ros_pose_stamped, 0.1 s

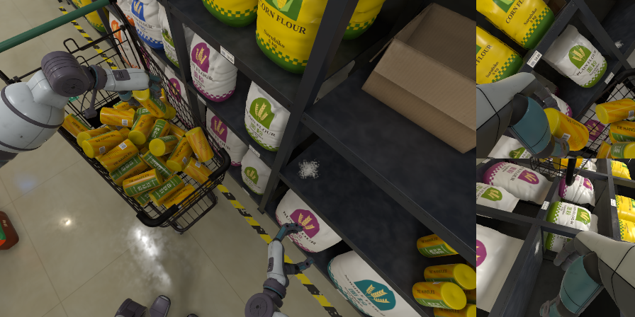R 548 -377 828, 70 -62 -35, 68 73 7, 80, tips 22 8 153, 30 108 155, 6 108 155. L 724 283 1031, 31 10 -94, -76 62 -18, 50, tips 21 -15 154, 30 -85 155, 5 -87 154. Base. Camera 348 -226 1675, 42 19 -89, 44 -90 2
right_pose: {position: {x: 0.5482, y: -0.3766, z: 0.8284}, orientation: {x: 0.322, y: 0.756, z: -0.181, w: 0.540}}
right_gripper: {position: 0.0798}
right_thumb: {thumb_x: 0.0215, thumb_y: 0.0079, thumb_z: 0.1533}
right_index: {index_x: 0.0295, index_y: 0.1081, index_z: 0.1545}
right_middle: {middle_x: 0.0055, middle_y: 0.1081, middle_z: 0.1546}
left_pose: {position: {x: 0.7240, y: 0.2830, z: 1.0309}, orientation: {x: -0.433, y: 0.886, z: -0.023, w: 0.166}}
left_gripper: {position: 0.0504}
left_thumb: {thumb_x: 0.0212, thumb_y: -0.0153, thumb_z: 0.1535}
left_index: {index_x: 0.0297, index_y: -0.0850, index_z: 0.1548}
left_middle: {middle_x: 0.0054, middle_y: -0.0874, middle_z: 0.1544}
base: {forward: 0.0000, left: 0.0000, turn_left: 0.000}

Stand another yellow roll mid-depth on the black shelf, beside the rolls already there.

right_pose: {position: {x: 0.5419, y: -0.3102, z: 0.8404}, orientation: {x: 0.265, y: 0.760, z: -0.147, w: 0.575}}
right_gripper: {position: 0.0797}
right_thumb: {thumb_x: 0.0216, thumb_y: 0.0073, thumb_z: 0.1533}
right_index: {index_x: 0.0295, index_y: 0.1083, index_z: 0.1545}
right_middle: {middle_x: 0.0055, middle_y: 0.1086, middle_z: 0.1546}
left_pose: {position: {x: 0.7112, y: 0.2574, z: 1.0520}, orientation: {x: -0.315, y: 0.934, z: -0.029, w: 0.170}}
left_gripper: {position: 0.0360}
left_thumb: {thumb_x: 0.0232, thumb_y: -0.0393, thumb_z: 0.1505}
left_index: {index_x: 0.0293, index_y: -0.0693, index_z: 0.1508}
left_middle: {middle_x: 0.0057, middle_y: -0.0811, middle_z: 0.1526}
base: {forward: 0.0000, left: 0.0001, turn_left: 0.000}
